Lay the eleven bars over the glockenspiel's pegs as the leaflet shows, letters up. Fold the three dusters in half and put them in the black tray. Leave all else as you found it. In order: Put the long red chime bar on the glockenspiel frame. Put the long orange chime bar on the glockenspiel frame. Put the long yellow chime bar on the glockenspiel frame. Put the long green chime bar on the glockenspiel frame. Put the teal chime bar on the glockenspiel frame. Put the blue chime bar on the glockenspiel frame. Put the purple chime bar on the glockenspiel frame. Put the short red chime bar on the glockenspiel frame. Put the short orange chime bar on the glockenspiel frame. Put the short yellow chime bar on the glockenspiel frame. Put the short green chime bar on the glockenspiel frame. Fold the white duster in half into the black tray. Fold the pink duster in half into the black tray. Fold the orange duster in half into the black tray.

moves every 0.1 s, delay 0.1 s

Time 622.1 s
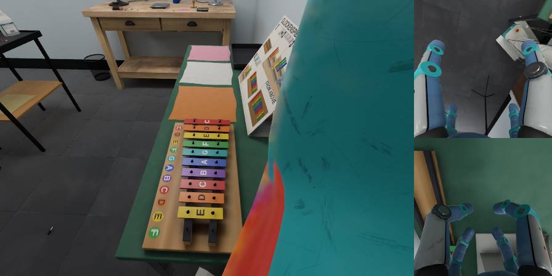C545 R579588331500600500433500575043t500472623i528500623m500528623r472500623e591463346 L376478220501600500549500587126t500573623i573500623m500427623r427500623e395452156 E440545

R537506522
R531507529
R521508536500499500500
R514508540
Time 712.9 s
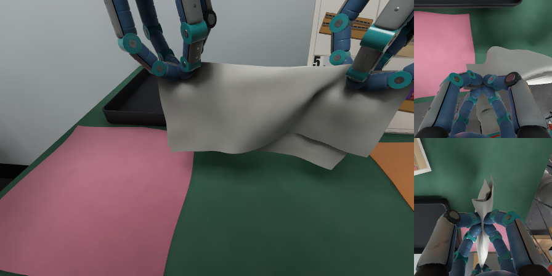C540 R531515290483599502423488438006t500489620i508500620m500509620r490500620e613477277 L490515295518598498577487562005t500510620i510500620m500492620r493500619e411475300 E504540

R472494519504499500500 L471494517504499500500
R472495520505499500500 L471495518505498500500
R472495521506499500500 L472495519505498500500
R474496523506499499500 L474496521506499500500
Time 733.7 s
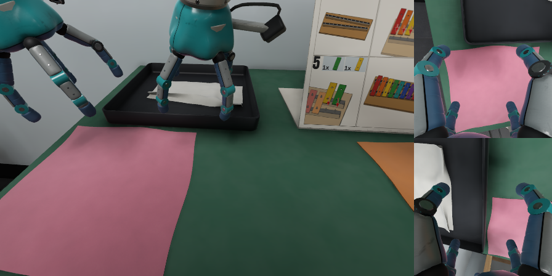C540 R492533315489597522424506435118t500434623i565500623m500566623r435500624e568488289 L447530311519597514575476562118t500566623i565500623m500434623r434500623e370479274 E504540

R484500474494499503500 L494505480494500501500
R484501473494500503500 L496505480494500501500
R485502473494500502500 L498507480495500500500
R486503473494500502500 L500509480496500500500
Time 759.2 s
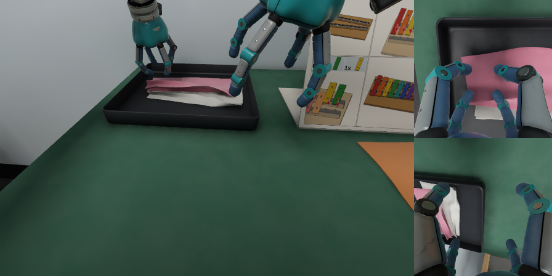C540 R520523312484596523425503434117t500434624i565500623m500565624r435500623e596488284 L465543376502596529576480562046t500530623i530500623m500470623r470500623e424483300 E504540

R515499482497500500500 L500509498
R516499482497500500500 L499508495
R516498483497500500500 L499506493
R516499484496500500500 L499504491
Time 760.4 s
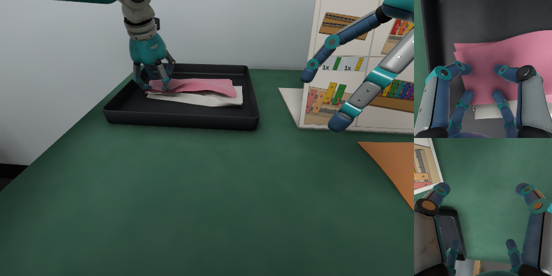C540 R542524293483598510425494435117t500434624i565500623m500565624r435500623e618489269 L464549367502596529576479562046t500530623i530500623m500470623r470500623e416488298 E504540

R520500489497500500500 L500492494m500500501
R521500489497500500500 L500487496
R520500490498500500500 L500483495
R520500490498500500500 L499479492
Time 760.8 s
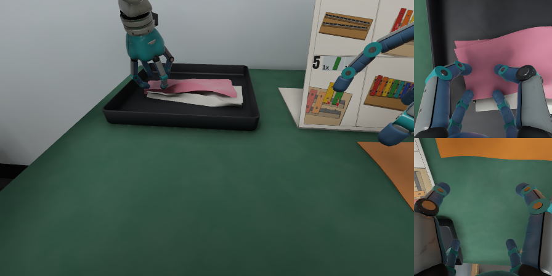C540 R551525288483598506425491435117t500434624i565500623m500565624r435500623e626487262 L464545364502596529576479562047t500530623i530500623m500470624r470500623e413487298 E504540

R521500491497500500500 L499477489
R518500493 L499476486
R515500494498500500500 L499478485
R511500495 L499481487
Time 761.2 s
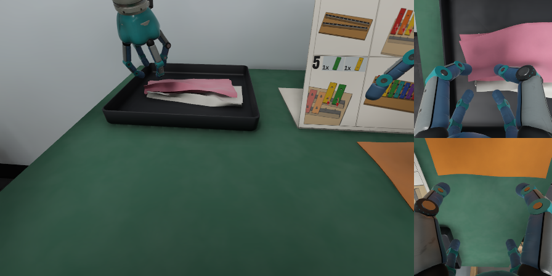C540 R559525285483598503425489435117t500434624i565500623m500565624r435500623e633484254 L464536360502596529576479562046t500530623i530500623m500470624r470500623e408483298 E504540

R508500497 L499485490
R504499498e501503496 L499492494
hold
L500499499
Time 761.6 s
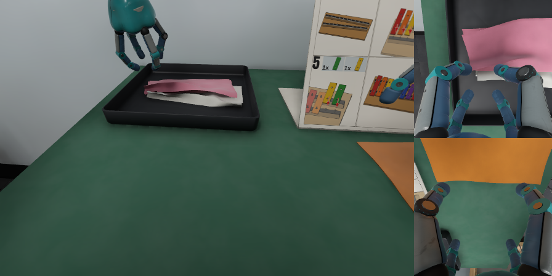C540 R562526284483599502425488435117t500434624i565500623m500565624r435500623e635484250 L464532356502596529576479562046t500530623i530500623m500470624r470500623e405480297 E504540

R500499500500500500500
hold
hold
L500499503501500500500t500495500i495500500m500506499r504500500
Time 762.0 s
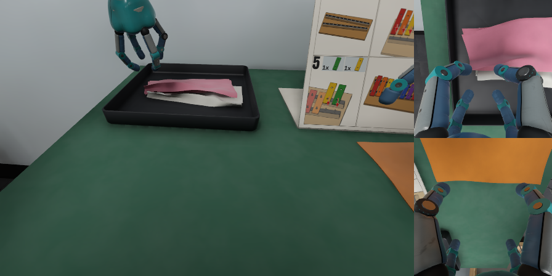C540 R562526284483599501425488435117t500434624i565500623m500565624r435500623e635484250 L464532356502596529576479562046t500530623i530500623m500470624r470500623e405480297 E504540

L500500507502500500500
L500501511503500500500t500495500i494500500m500506500r505500500
L500502514504500499500t500495500i494500500m500505500r505500500
L500505518506500499500t500496500r505500500
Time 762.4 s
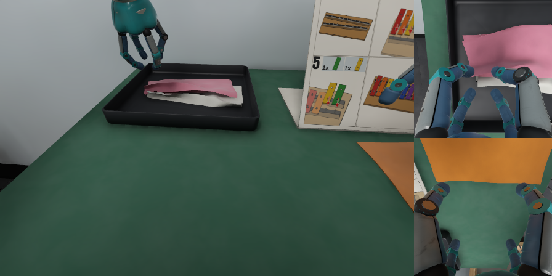C540 R562526284483599501425488435117t500434624i565500623m500565624r435500623e635484250 L464532360502595532576477561036t500525623i525500623m500476623r474500623e406481297 E504540

L500508521507500500500t500497499i495500498m500505498r504500499
L501511521508500500500t500491496i486500494m500514494r513500495
L501514519508500499500t500499500i499500500m500501500r501500500
L500517515505500499500t500501501
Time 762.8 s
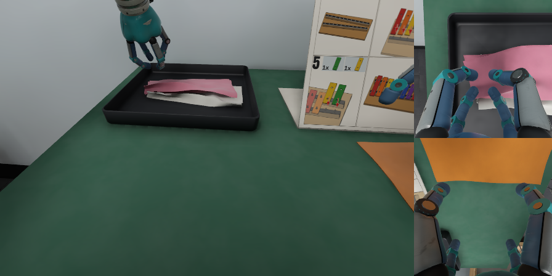C540 R562526284483599502425488435117t500434624i565500623m500565624r435500623e635484250 L464537369503591542576471558021t500518621i516500621m500484620r482500621e409483298 E504540

L500518513503500499500i506500503m500493503
L501518509
L501516506
L501511503
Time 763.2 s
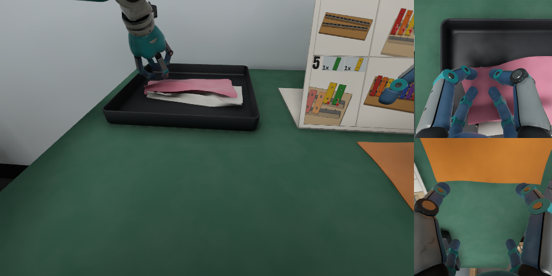C540 R562526284483599502425488435117t500434624i565500623m500565624r435500623e635484250 L464546375504589545575468557028t500521623i520500623m500479623r479500623e413487298 E504540

L500507501
L500503500
hold
hold
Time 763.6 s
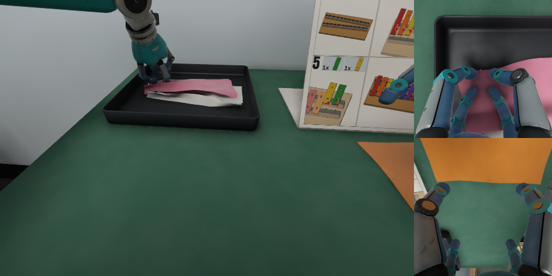C540 R562526284483599502425488435117t500434624i565500623m500565624r435500623e635484250 L464549376504589545575468557029t500521623i521500623m500479623r479500623e415489298 E504540

hold
L500499499
hold
L500500500
hold
L500500500
hold
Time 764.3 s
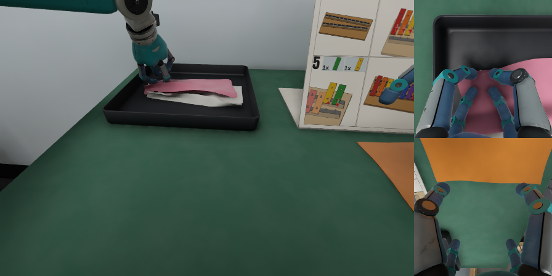C540 R562526284483599502425488435117t500434624i565500623m500565624r435500623e635484250 L464549376504589545575468557029t500521623i521500623m500479623r479500623e416489298 E504540

L499500500
hold
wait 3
L500499502
L500499505r499500501
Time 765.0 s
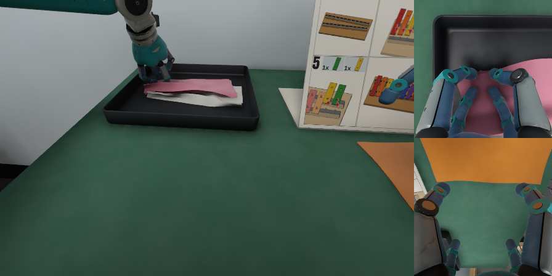C540 R562526284483599502425488435117t500434624i565500623m500565624r435500623e635484250 L464550376504589545575468557029t500521623i521500623m500479623r479500623e416489298 E504540

L501499506
L501499505
L501499505
L501499506
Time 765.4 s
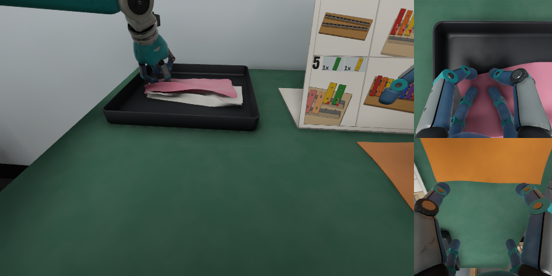C540 R562526284483599502425488435117t500434624i565500623m500565624r435500623e635484250 L464550378504589545575468557029t500521623i521500623m500479623r479500623e419489298 E504540

L501499506
L501499506m500500501
L500499506
L500499505
